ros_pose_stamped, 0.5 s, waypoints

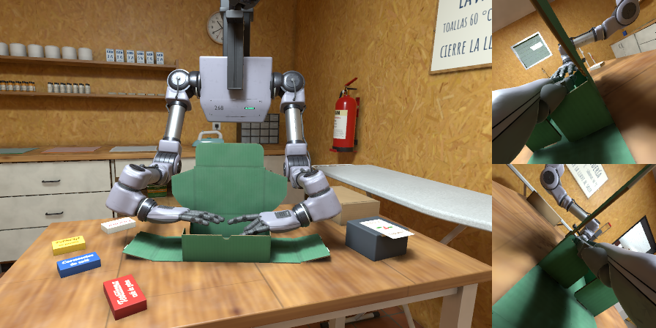R 517 -94 18, 13 49 -86, -9 87 48, 29, tips 53 104 74, 30 143 97, 5 153 102, -20 144 97, -44 122 85. L 503 86 10, -6 -47 -88, -19 87 -45, 0, tips 57 -101 77, 30 -143 97, 5 -81 130, -13 -76 124, -44 -122 86. Base. Camera 1299 66 380, -98 -2 -17, -2 100 2
right_pose: {position: {x: 0.5170, y: -0.0945, z: 0.0182}, orientation: {x: -0.027, y: 0.965, z: 0.250, w: 0.075}}
right_gripper: {position: 0.0290}
right_thumb: {thumb_x: 0.0529, thumb_y: 0.1043, thumb_z: 0.0742}
right_index: {index_x: 0.0303, index_y: 0.1434, index_z: 0.0967}
right_middle: {middle_x: 0.0050, middle_y: 0.1533, middle_z: 0.1017}
right_ring: {ring_x: -0.0201, ring_y: 0.1443, ring_z: 0.0971}
right_little: {little_x: -0.0443, little_y: 0.1221, little_z: 0.0853}
left_pose: {position: {x: 0.5026, y: 0.0865, z: 0.0101}, orientation: {x: 0.087, y: -0.966, z: 0.239, w: 0.051}}
left_gripper: {position: 0.0000}
left_thumb: {thumb_x: 0.0569, thumb_y: -0.1015, thumb_z: 0.0774}
left_index: {index_x: 0.0303, index_y: -0.1434, index_z: 0.0966}
left_middle: {middle_x: 0.0050, middle_y: -0.0809, middle_z: 0.1296}
left_ring: {ring_x: -0.0133, ring_y: -0.0762, ring_z: 0.1245}
left_little: {little_x: -0.0442, little_y: -0.1219, little_z: 0.0856}
base: {forward: 0.0000, left: 0.0000, turn_left: 0.000}

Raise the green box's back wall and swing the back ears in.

right_pose: {position: {x: 0.5106, y: -0.1167, z: 0.0377}, orientation: {x: -0.018, y: 0.968, z: 0.241, w: 0.065}}
right_gripper: {position: 0.0313}
right_thumb: {thumb_x: 0.0587, thumb_y: 0.1024, thumb_z: 0.0742}
right_index: {index_x: 0.0304, index_y: 0.1428, index_z: 0.0971}
right_middle: {middle_x: 0.0050, middle_y: 0.1533, middle_z: 0.1018}
right_ring: {ring_x: -0.0201, ring_y: 0.1450, ring_z: 0.0970}
right_little: {little_x: -0.0445, little_y: 0.1219, little_z: 0.0859}
left_pose: {position: {x: 0.4964, y: 0.0846, z: 0.0011}, orientation: {x: 0.090, y: -0.963, z: 0.242, w: 0.071}}
left_thumb: {thumb_x: 0.0563, thumb_y: -0.1019, thumb_z: 0.0771}
left_index: {index_x: 0.0306, index_y: -0.1434, index_z: 0.0967}
left_middle: {middle_x: 0.0050, middle_y: -0.0678, middle_z: 0.1257}
left_ring: {ring_x: -0.0125, ring_y: -0.0679, ring_z: 0.1219}
left_little: {little_x: -0.0445, little_y: -0.1219, little_z: 0.0855}
